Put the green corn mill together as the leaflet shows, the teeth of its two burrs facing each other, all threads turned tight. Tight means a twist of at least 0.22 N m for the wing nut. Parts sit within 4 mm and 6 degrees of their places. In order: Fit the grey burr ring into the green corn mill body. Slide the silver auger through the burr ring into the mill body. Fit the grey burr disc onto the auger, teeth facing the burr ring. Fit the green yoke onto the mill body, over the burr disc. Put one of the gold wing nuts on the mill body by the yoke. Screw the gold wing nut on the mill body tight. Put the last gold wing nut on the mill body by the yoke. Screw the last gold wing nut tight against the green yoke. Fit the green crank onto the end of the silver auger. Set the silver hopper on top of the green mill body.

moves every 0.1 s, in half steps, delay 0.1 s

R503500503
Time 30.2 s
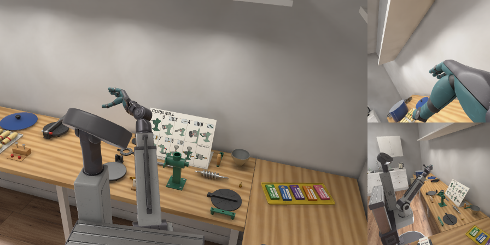C530 R420690628404521517510466594093t515490622i521603619m504605623r487605619l472601598e470708575

R503496503
R501486502e500486500
R502474501e500474500
R504464501e501464498
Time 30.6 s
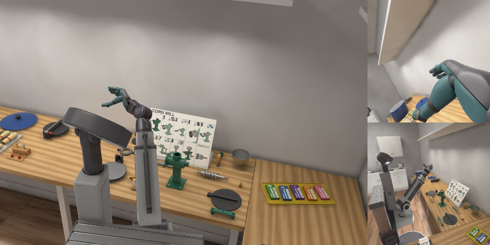C530 R420687628404521517510466594093t515490622i521603619m504605623r487605619l472601598e470705575

R503454503e499454502
R503450503e499452502
R503456503e500456500
R503464503e500464500
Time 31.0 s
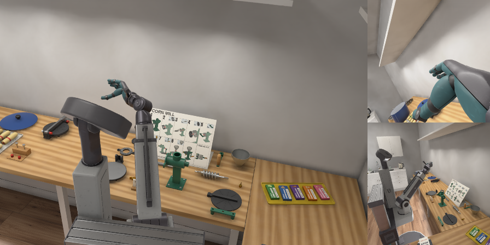C530 R420677628404521517510466594093t515490622i521603619m504605623r487605619l472601598e470695575

R504470501e498468499
R504462501e501462498
R503454503e498456501
R503456503e499456502
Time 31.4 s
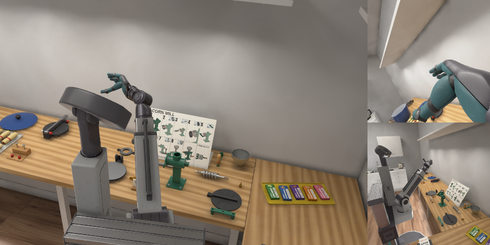C530 R420668628404521517510466594093t515490622i521603619m504605623r487605619l472601598e470686575

R501460502e500460500
R501464502e500464500
R503468503e500468500
R504470501e501470498
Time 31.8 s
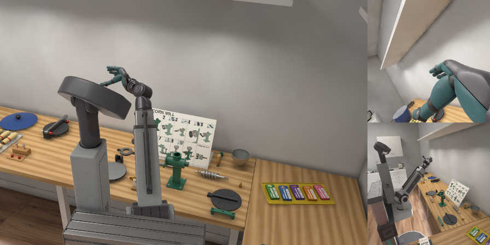C530 R420660628404521517510466594093t515490622i521603619m504605623r487605619l472601598e470678575

R504472501e501472498
R503470503e500470500
R503470503e499468502
R503474503e498472499
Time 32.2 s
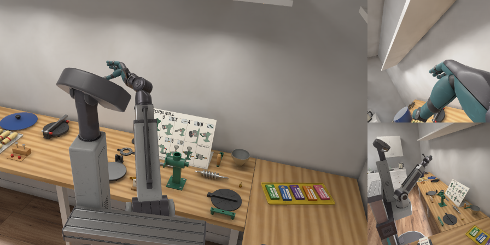C530 R420653628404521517510466594093t515490622i521603619m504605623r487605619l472601598e470672575

R503484503
hold
hold
hold
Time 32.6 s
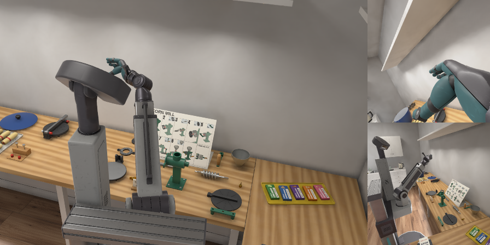C530 R420652628404521517510466594093t515490622i521603619m504605623r487605619l472602598e470670575

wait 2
Rr500499500
Ri501500500m501500500r500485503l500495503
Ri502500500r500456498l502473507
Ri502500500m502500500r503436474l506447497
Rr504447459l509443475
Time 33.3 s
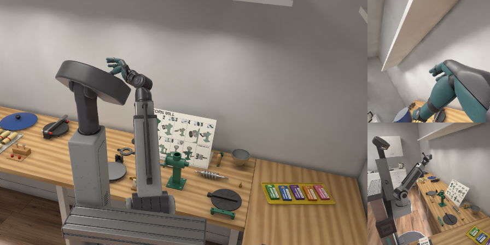C530 R420652628404521517510466594093t515490622i523603619m505605623r487573621l473583605e470670575

Rr503474467l508462468
Rr501492481l504485479
Rr500498494l502496489
Rt500498499i498495502m498495500r500499496
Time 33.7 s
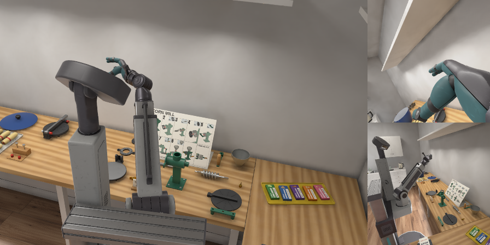C530 R420652628404521517510466594093t515490622i523603619m506605623r491532581l480534576e470669575

Rt500497499i498486503m498485501
Ri498485503m498485501
Ri499488502m499488500l501500500
Rm500493499
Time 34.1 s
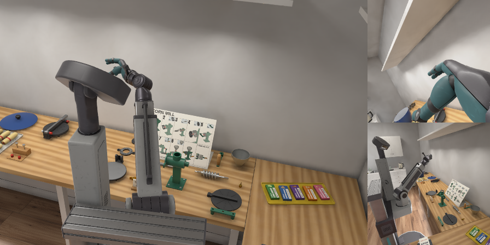C530 R420652628404521517510466594087t515488621i521589622m504591624r491532579l481533572e470669575

hold
hold
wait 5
R505500503
R507500504
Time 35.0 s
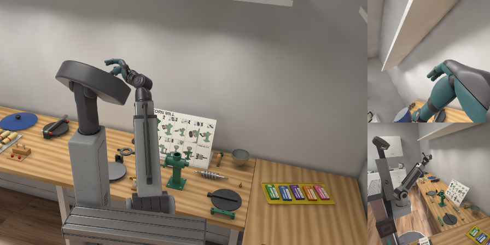C530 R420652628404521517510466594083t515487621i521585623m504586623r491532579l481533572e471669575

hold
hold
hold
B499502500
B496510500
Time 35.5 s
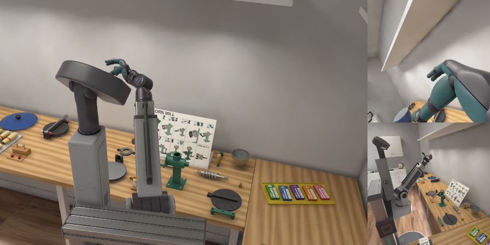C530 R421652628404521517510466594083t515487621i521585623m504586623r491532579l481533572e471669575

B491521500
B487531500
R492500500 B485537500
B485538500
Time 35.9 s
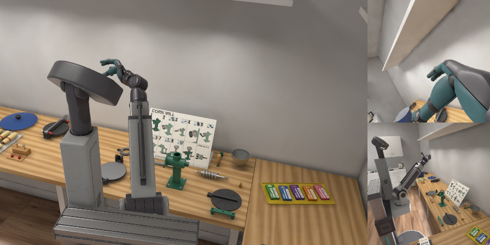C530 R410651625404521517510466594083t515487621i521585623m504586623r491532579l481533572e458669572

B486535500
B489528499
B493517499
hold
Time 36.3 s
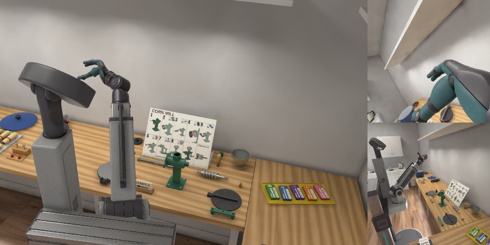C530 R395652621404521518510466594083t515487621i521585623m504586623r491532579l481533572e445669568

hold
hold
hold
hold
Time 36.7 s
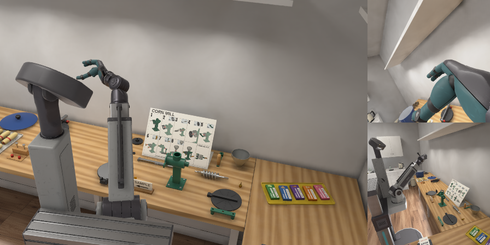C530 R396652621404521518510466594083t515487621i521585623m504586623r491532579l481533572e445669568

hold
hold
R508520515500498494500
R516542527499498487500
